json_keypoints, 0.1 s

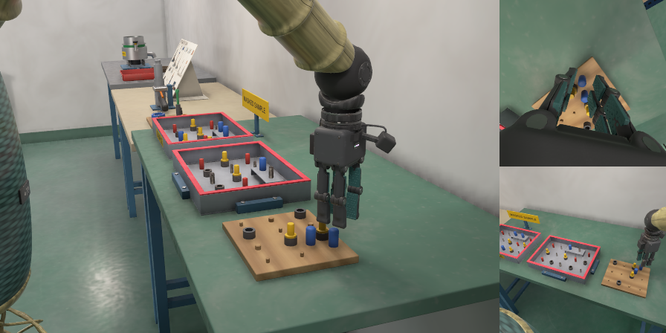R 740 -166 82, 0 1 -100, -73 -69 -1, 31. Camera 480 -945 428, 14 94 -31, 99 -15 -2
{"arm": {"points": [740.2, -166.8, 201.6, 759.1, -148.3, 81.8, 721.8, -183.3, 81.4]}}

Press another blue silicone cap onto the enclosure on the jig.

{"arm": {"points": [741.6, -169.8, 194.6, 760.8, -152.2, 74.7, 723.3, -187.0, 74.5]}}
